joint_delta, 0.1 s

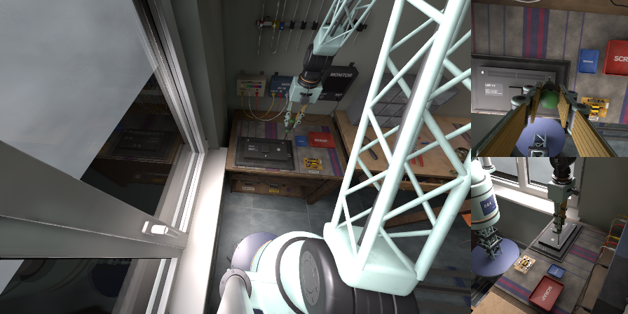R joints 3 38 115 0 27 0, 716 -34 246, 0 0 -100, -6 -100 0, 31. Torso joints 211. Camera 49 217 882, 54 5 -84, 9 -100 0

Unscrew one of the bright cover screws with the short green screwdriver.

R501500500500500703470
